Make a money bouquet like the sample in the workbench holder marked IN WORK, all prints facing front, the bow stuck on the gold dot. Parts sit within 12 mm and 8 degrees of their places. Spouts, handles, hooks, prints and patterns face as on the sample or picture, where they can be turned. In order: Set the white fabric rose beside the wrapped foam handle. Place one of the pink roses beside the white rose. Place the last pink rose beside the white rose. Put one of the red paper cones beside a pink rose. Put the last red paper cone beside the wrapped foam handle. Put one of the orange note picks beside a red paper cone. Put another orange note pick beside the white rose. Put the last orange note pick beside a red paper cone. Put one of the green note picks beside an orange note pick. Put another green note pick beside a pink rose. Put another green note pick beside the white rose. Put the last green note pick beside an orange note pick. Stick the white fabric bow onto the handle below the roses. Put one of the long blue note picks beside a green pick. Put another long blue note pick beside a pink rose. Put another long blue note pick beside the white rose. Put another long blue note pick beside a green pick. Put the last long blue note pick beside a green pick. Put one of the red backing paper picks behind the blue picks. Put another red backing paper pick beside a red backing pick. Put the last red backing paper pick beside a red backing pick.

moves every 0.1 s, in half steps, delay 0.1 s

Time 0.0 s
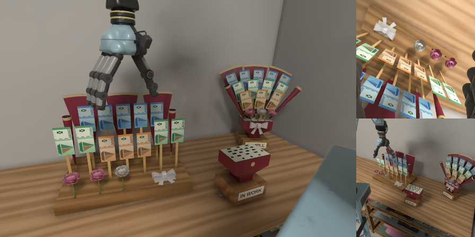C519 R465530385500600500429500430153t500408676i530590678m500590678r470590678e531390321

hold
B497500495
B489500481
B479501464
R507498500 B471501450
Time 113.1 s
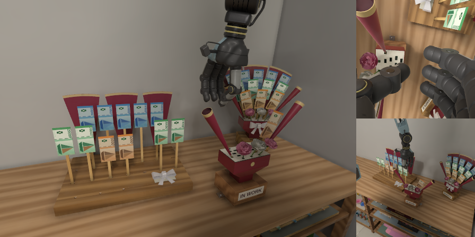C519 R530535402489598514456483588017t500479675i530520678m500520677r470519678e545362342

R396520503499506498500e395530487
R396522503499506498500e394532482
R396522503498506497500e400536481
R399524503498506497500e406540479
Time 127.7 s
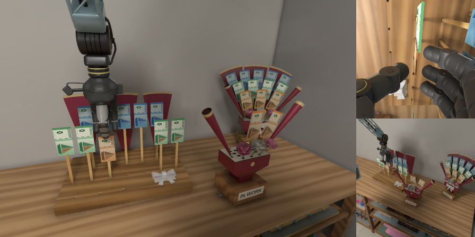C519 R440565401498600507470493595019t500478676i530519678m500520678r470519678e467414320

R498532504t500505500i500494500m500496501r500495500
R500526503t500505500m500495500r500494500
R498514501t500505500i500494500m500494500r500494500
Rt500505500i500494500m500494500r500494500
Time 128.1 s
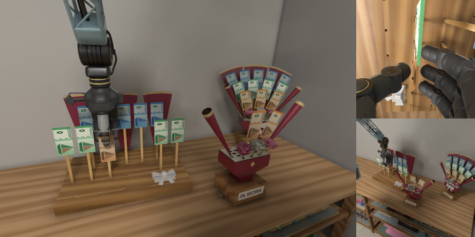C519 R440572402498600507470493595012t500481676i530515679m500517679r470515678e467419322

R502500499t500505500i500494500m500494500r500494500
Rt500505500i500495500m500494500r500495500
Rt500505500m500495500
R500496500t500503499i500498499m500498499r500498499
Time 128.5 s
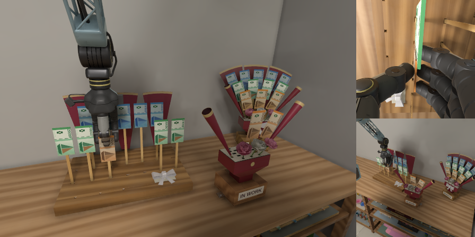C519 R440573402498600507470493595000t500486676i530509679m500510679r470509679e467420322

R501480502t500508496i500495497m500496497r500496497
R501462504t500513493i500492496m500493496r500493496
R500442503t500514492m500492496r500492496e501462484
R500432500t500514493i500492497m500492497r500492497e502454479
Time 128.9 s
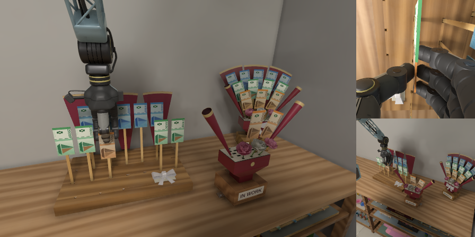C519 R440569403498600507470493595000t500488675i530507678m500509678r470508677e468417322

R499438498t500513494e504456482
R500452500e505466487
R501474502m500492497e503482493
Re500496497
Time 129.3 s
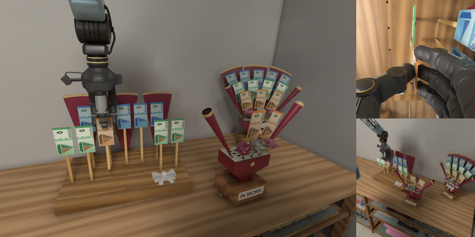C519 R440556403497600507470492595000t500489675i530506678m500509678r470507677e468407318

R500500500
hold
R503496500
R514488500502500499500
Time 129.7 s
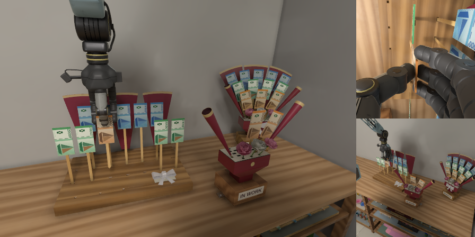C519 R440555403498600507470493595000t500489675i530506678m500509678r470507677e468407318

R530476498503498498500
R555466498505498497500
R581464496505498494500
R594466497506498491500e517450486
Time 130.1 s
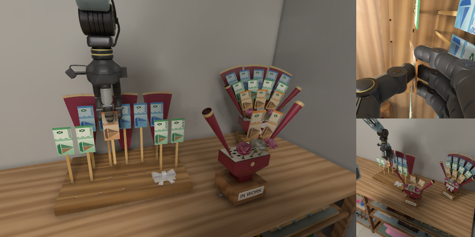C519 R445551403499600509469491595000t500489675i530506678m500509678r470507677e470401316

R598470496506498491500e515456487
R598472496509498491500
R599474498509498491500
R601476497506498491500
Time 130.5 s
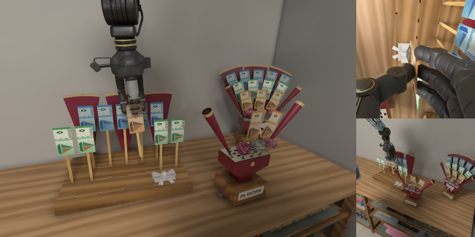C519 R465544402504599514467488594000t500489675i530506678m500509678r470507677e475389314

R601476497506498491500
R598478496507498490500
R599478493507498490500
R599478491506500491500
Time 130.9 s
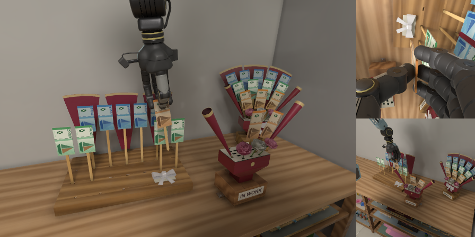C519 R487539402509598520465485592000t500489675i530506678m500509678r470507677e482380315

R601480489507500493500
R600484485507498493500
R598486479506498491500
R598490472506498491500
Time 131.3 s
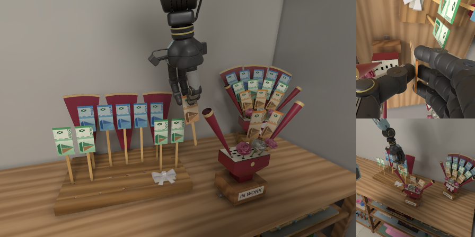C519 R512534399515595526462481591000t500489675i530506678m500509678r470507677e491372317

R593496465507498493500
R582502461505500494500
R567506457504500495500
R544510461502500496500
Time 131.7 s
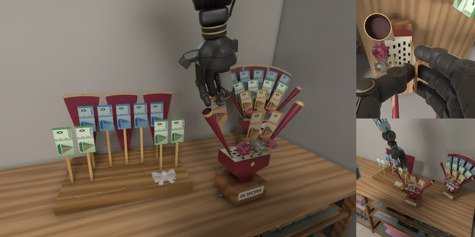C519 R532533392520593531460479589000t500489675i530506678m500509678r470507677e501366320

R527510469502500496500
R513506483500500497500
R504502495
hold
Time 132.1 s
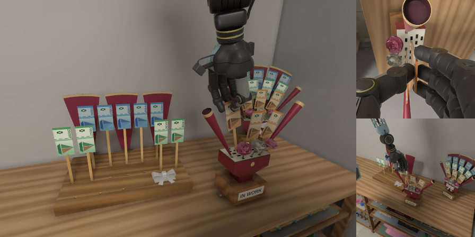C519 R539534386522592532459478589000t500489675i530506678m500509678r470507677e505364322

hold
R502502499
R504504495
R507506493
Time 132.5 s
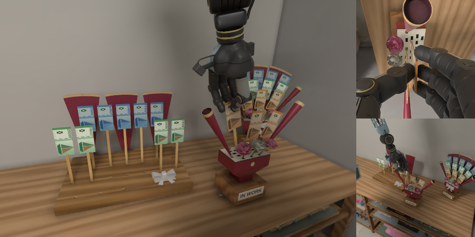C519 R539534386522592532460479589000t500489675i530506678m500509678r470507677e505364322

R507506493
R505506494
R504506495
R504508499
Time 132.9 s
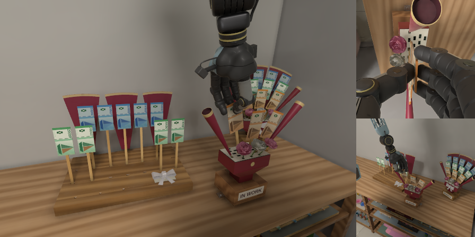C519 R541536384522592532460479589000t500489675i530506678m500509678r470507677e506365324

R504510502
R502510503
R501508504
R502510506497500500500m500491496r500494498
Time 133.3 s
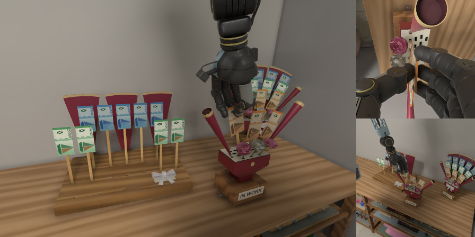C519 R541538384522592532460479589000t500489675i530506678m500509678r470507677e507366326

R503514508
R501514509497500500500
R502514506
R502514506499502498500
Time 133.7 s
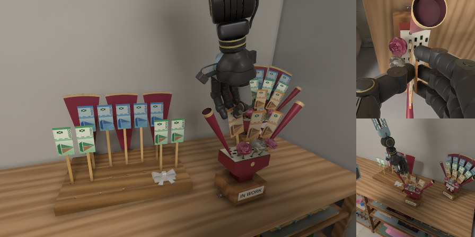C519 R541539385522593531460480589000t500489675i530506678m500508678r470507678e506368327

R503514508499502498500
R502514506
R505514504
R507514503
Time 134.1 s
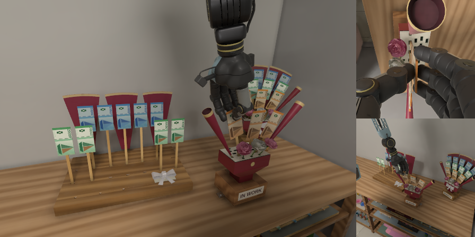C519 R541541386523593530460481590000t500489675i530506678m500508678r470507678e504370328

R505514504
R505514504
R504514502
R504514502
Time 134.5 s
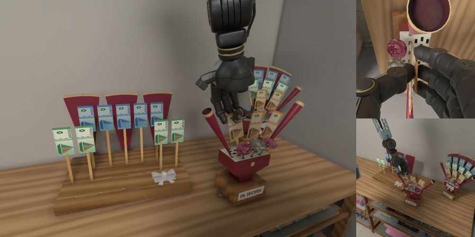C519 R542544387523593530460481590000t500489675i530506678m500508678r470507678e505372330

R505514504
R505514504
R505514504
R505514504
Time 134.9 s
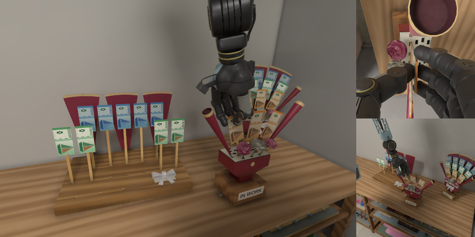C519 R543546387523593530460481590000t500489675i530506678m500508678r470507678e505373332

R505512504
hold
R501506502
hold
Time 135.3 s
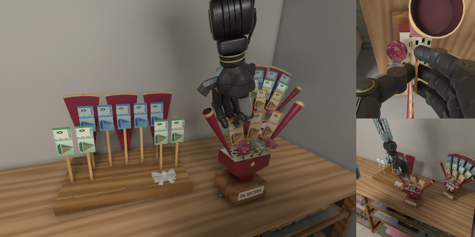C519 R543547388523593530460481590000t500489675i530506678m500508678r470507678e506374334

Ri500494497m500492497
R501504502t500506498i500497499m500496499r500497499
R501502502t500499500i500500501m500499500r500500501
R502500499i500501500m500501500r500501500
hold
R501502502t500500499i500501499m500501499r500501499
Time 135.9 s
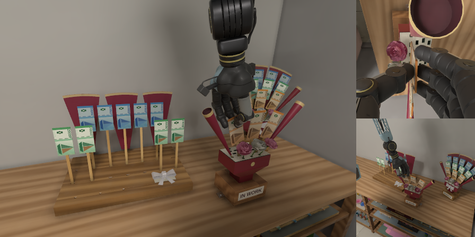C519 R543547387523593530460481590000t500487675i530507678m500510678r470508678e506374333

Rt500501500i500499500m500499500r500500499
R499494498t500497500i500503500m500503500r500503500
R497484495t500492500i500510500m500507500r500510500
R491466491t500488500i500513500m500509500r500511500
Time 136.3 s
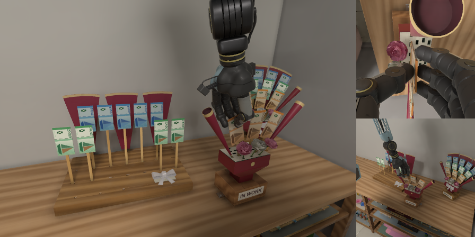C519 R543546387523593530460481590003t500485675i530509678m500511678r470510678e506374333

R486444490500500503500t500493500i500509500r500508500
R470436507496502505500t500498500
R451444531493502510500
R432472553489502515500e496494488
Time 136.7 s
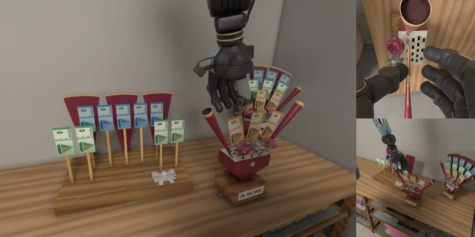C519 R538535388520594528461481590019t500477675i530520678m500519678r470520678e505366324

R427504567489504515500e494522519
R427526570489504515500e497538541
R428534568489502515500
R430540567492502516500
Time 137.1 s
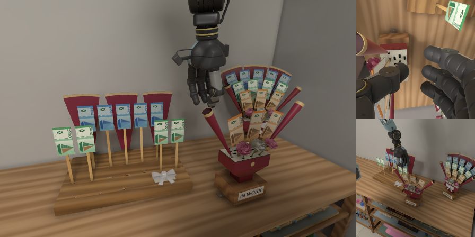C519 R522536401510598519466485593018t500478675i530520678m500519678r470520678e504369326

R433542568492504516500
R437544563492502516500
R444542555492502513500
R459538542495502511500
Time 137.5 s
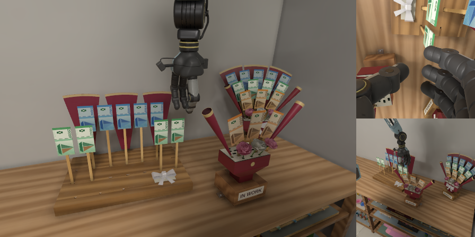C519 R507545415501599512469489594018t500478675i530520678m500519678r470520678e504381338

R473532527499502508500
R488520514
R498508504500500503500
hold
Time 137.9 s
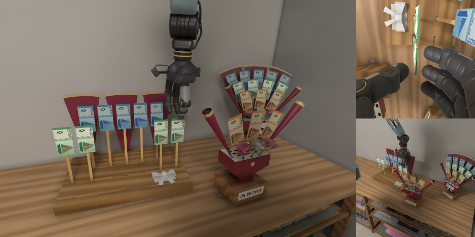C519 R502551420497599510470490595018t500478675i530520678m500519678r470520678e504389344

R500500500
hold
R498508501
R500520503
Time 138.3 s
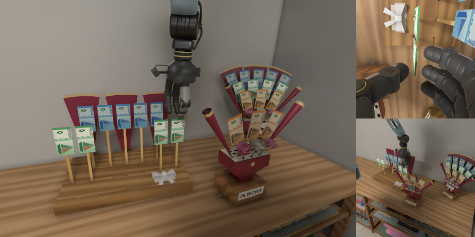C519 R502551420496599510470490595018t500478675i530520678m500519678r470520678e505389344

R500532503502500499500
R498536504t500499500
R497534502t500503500i500496500m500496500r500497500
R497528502i500495500m500495500r500496500
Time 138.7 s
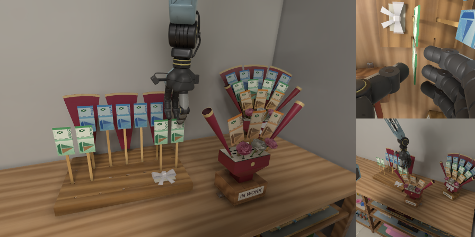C519 R501558421497599510470489595018t500478675i530520678m500519678r470520678e504394347

R498518501t500504500m500495500r500496500
Rt500504500i500495500m500495500r500496500
Rt500504501i500495500m500495500r500496500
R502500499t500504501i500495500m500495500r500496500
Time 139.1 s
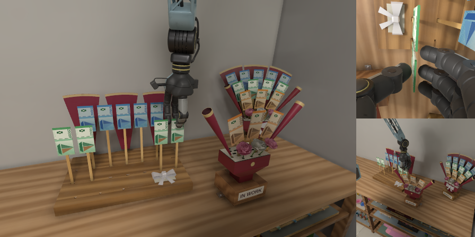C519 R501561421497599510470489595008t500482675i530514678m500513678r470515678e504397348

Rt500504500i500495500m500495500r500496500
Rt500505500i500495500m500496500r500496500
R498484501t500505500r500496500e493492490
R498462504t500500499m500499499r500496500e493478483
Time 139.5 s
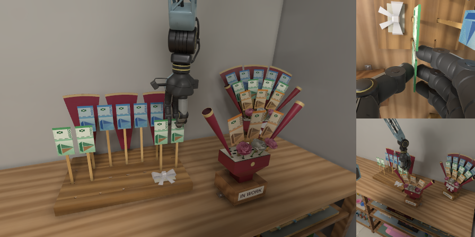C519 R501561421497599510470489595000t500486676i530508678m500509679r470510678e505397348

R500448503t500505497i500498499m500495498r500499499e496466478
R501446502t500511494i500495497m500492496r500497498
R500462500t500515493i500493496m500491496r500495497
R500484500i500494497m500491496
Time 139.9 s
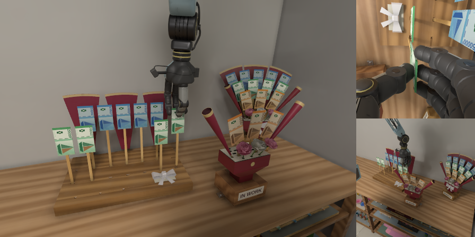C519 R501550422496599511470489595000t500488675i530506677m500508678r470508677e504391344

Ri500495498
hold
hold
R507490500
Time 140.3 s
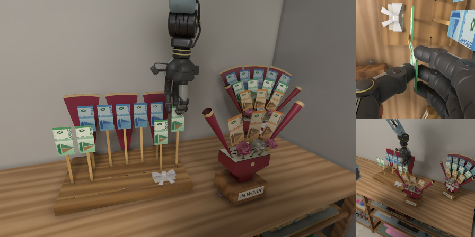C519 R501550422497599510470489595000t500488675i530506677m500508678r470508677e504389343

R520478500500500503500
R547468503497500507500
R575462505496498508500
R592462505495498511500
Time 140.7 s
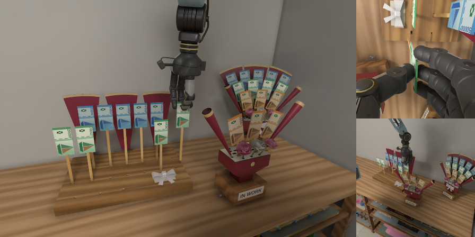C519 R508544422494599509470489595000t500488675i530506677m500508678r470508677e509385344

R598464503494498512500
R600466505494498512500e597470522
R600468505494498512500e592476518
R600470505494498512500e592482515
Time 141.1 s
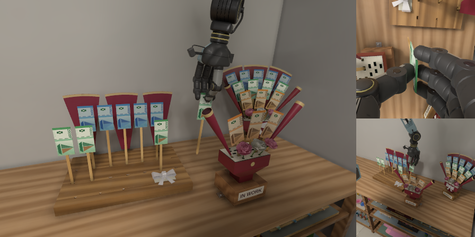C519 R529537423486599506469490595000t500488675i530506677m500508678r470508677e530377349

R601470507494498512500e590486512
R602472505494498512500e584490511
R601472504494498512500
R600474502495498511500
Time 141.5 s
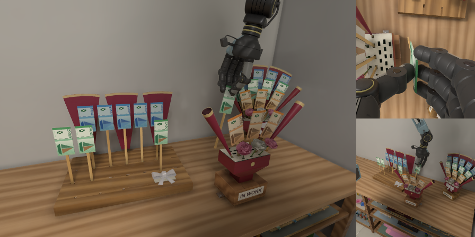C519 R548531424478598502469491595000t500488675i530506677m500508678r470508677e550373352

R602474501495498511500
R602476498494498512500
R603480495494498512500
R595488488495498511500e567510504
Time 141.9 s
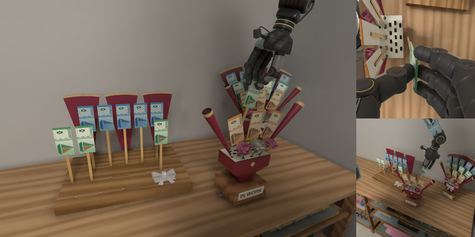C519 R573525424469595497468492594000t500488675i530506677m500508678r470508677e567373353

R583492482495498511500e557512504
R560502477496500508500
R537510476498500504500
R516510481
